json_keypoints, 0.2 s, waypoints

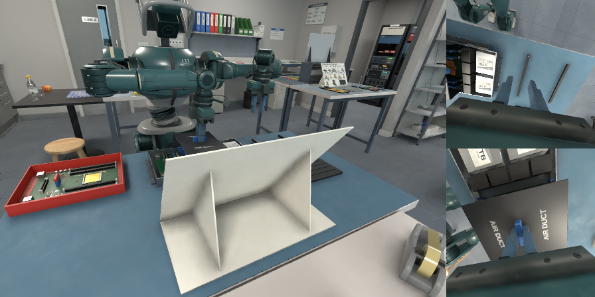R 396 29 106, 0 -7 -100, 100 0 0, 11. L 324 319 169, -1 -1 -100, 0 100 -1, 33. Base. Camera 1068 -214 419, -80 40 -44, 43 90 5
{"right": {"points": [396.5, 37.2, 225.6, 380.4, 29.1, 105.9, 411.6, 29.0, 105.8]}, "left": {"points": [324.8, 320.2, 288.7, 323.7, 345.5, 168.5, 323.8, 292.6, 169.0]}, "base": [0.0, 0.0, 0.000]}

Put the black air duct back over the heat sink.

{"right": {"points": [396.4, 39.3, 221.0, 385.8, 31.2, 101.3, 406.1, 31.2, 101.2]}, "base": [-0.1, 0.2, 0.000]}
